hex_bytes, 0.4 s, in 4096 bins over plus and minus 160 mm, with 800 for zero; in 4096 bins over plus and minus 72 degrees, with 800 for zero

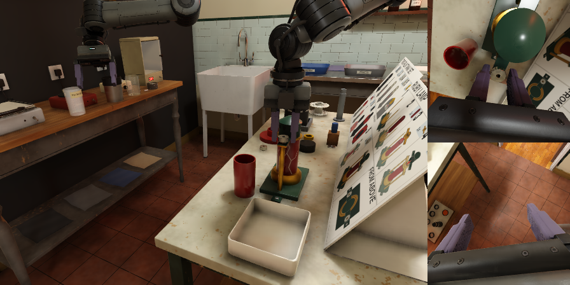R -388 164 887, 12 82 -56, -98 0 -21, 94. L 156 249 590, 0 100 0, 96 0 -28, 32. Base. Camera 415, -2 40 91, 100 4 0

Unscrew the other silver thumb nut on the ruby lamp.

8008008008008008000007FD7FD7FE7FF7FCCB6A89800800800
